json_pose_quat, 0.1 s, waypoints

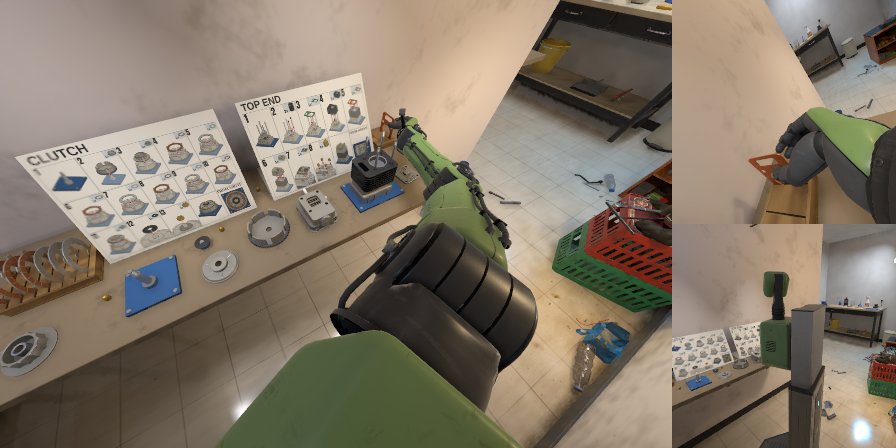R 472 -823 98, 88 -30 -37, -34 -94 -5, 19, tips 15 30 124, 24 64 126, 6 64 125, -10 40 66. Base. Head -49 54. Camera 98 -55 577, 38 -44 -81, -75 -66 0
{"arm": {"position": [0.472, -0.823, 0.098], "rotation": [0.076, 0.814, -0.159, 0.554], "gripper": 0.019, "thumb": [0.015, 0.030, 0.124], "index": [0.024, 0.064, 0.126], "middle": [0.006, 0.064, 0.125], "ring": [-0.010, 0.040, 0.066]}, "base": [0.000, 0.000, 0.000], "head": [-0.850, 0.950]}

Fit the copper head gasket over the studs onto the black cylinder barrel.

{"arm": {"position": [0.474, -0.823, 0.099], "rotation": [0.073, 0.814, -0.159, 0.553], "gripper": 0.018, "index": [0.024, 0.063, 0.126]}, "head": [-0.848, 0.950]}
